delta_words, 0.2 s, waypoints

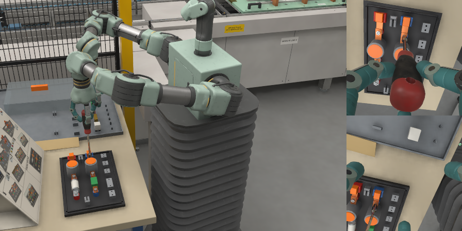R -314 947 1546, 0 100 0, 100 0 1, 103, tips 0 -60 146, 52 30 147, -51 30 147. L -310 926 1351, 0 100 0, 59 0 81, 25, tips 0 25 146, 17 -10 147, -15 -9 146. Base. Camera 2027, 1 56 83, 100 -3 0

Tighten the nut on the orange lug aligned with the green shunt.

R right 0 open 1t500500500i500500500m500500500 L up 1 ccw 40 close 15t501478490i475518483m519512488 B500500500
